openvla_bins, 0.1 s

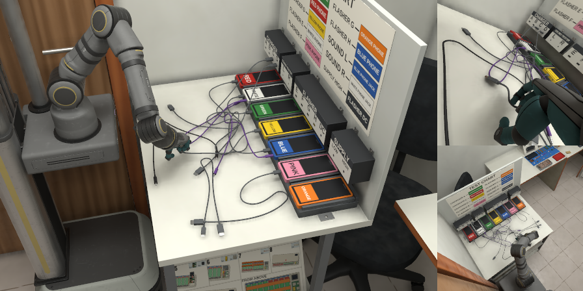R -125 28 1402, -10 67 74, 73 -45 51, 16, tips 14 20 90, 14 59 91, 5 36 62. Base. Camera 1760, -1 -76 -65

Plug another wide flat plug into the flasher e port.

129 133 130 128 128 128 49 128 128 128 128 128 128 128 128 128 128 128 128
